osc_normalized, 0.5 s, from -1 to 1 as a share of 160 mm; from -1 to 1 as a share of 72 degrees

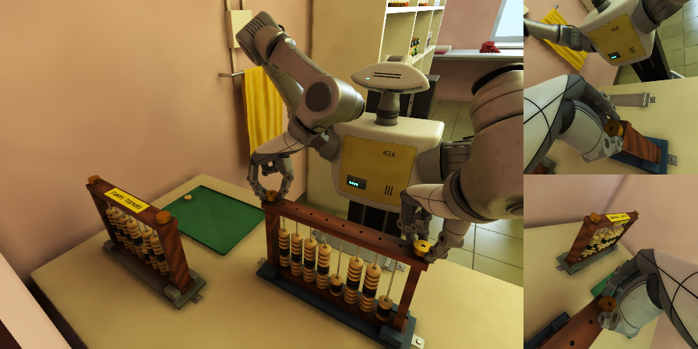R 536 -118 242, 1 -1 -100, 34 -94 1, 21, tips 15 31 134, 26 68 135, 6 68 135, -11 47 60. L 539 183 242, 0 -1 -100, 78 62 0, 21, tips 16 -32 133, 26 -69 135, 7 -70 135, -11 -46 60. Base. Camera 947 169 577, -69 -52 -49, -58 82 -6

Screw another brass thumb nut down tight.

[0.001, -0.001, 0.005, 0.002, 0.001, 0.157, 0.48, -0.003, -0.061, 0.009, 0.001, 0.036, 0.000, 0.000, 0.039, 0.001, 0.000, 0.000, 0.000, -0.002, -0.005, 0.011, 0.000, 0.003, 0.157, 0.50, -0.001, 0.051, 0.007, 0.002, -0.040, 0.009, -0.003, -0.038, 0.009, 0.000, 0.000, 0.000, 0.000, 0.000, 0.000]
